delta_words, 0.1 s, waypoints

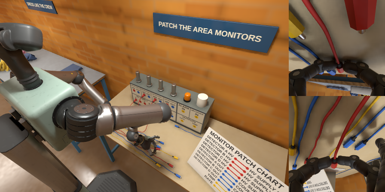R -12 1021 565, 58 82 5, 5 -10 99, 8, tips 0 -18 130, 23 77 145, 0 7 133, -23 78 145. L -461 1067 908, -25 82 52, -85 8 -53, 9, tips 0 19 128, 23 -104 128, 0 -8 130, -23 -100 131. Base. Camera 1071, -6 68 73, 100 9 0

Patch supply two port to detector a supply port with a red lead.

R left 4 up 2 away 6 tipaway 0 close 8t500511494i500501500m500483488r500500500 L right 2 down 5 away 1 tipaway 1 close 9t500482490i500508507m500525479r500509508 B500500500
